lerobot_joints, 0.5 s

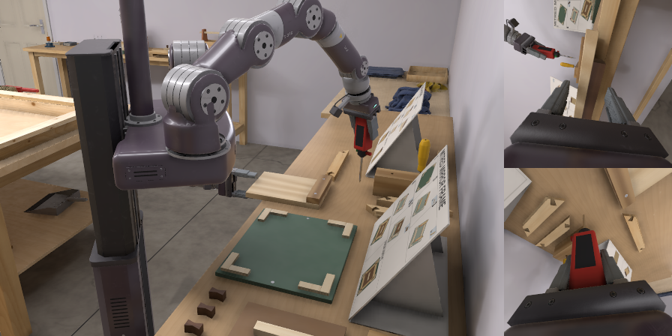R joints -35 58 4 66 -2 28 3, 569 161 227, 34 22 -92, -54 84 0, 46. L joints 90 104 31 52 -119 -87 83, 255 324 -1, 87 -50 0, 1 0 -100, 66. Torso joints 884. Base. Camera 35 -1044 659, 14 91 -39, 99 -16 0
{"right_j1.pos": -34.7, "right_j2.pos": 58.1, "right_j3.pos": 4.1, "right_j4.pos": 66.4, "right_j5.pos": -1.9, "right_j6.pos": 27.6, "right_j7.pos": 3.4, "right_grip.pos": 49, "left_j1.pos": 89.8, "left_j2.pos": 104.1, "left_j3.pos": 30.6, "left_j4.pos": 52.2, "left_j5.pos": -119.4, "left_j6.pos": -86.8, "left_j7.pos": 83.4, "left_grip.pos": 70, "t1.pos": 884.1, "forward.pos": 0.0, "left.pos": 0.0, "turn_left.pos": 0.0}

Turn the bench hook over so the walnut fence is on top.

{"right_j1.pos": -34.8, "right_j2.pos": 57.9, "right_j3.pos": 4.1, "right_j4.pos": 66.6, "right_j5.pos": -2.0, "right_j6.pos": 27.5, "right_j7.pos": 3.4, "right_grip.pos": 38, "left_j1.pos": 85.4, "left_j2.pos": 103.9, "left_j3.pos": 31.6, "left_j4.pos": 53.2, "left_j5.pos": -115.0, "left_j6.pos": -86.6, "left_j7.pos": 81.8, "left_grip.pos": 28, "t1.pos": 884.2, "forward.pos": 0.1, "left.pos": 0.1, "turn_left.pos": 0.0}
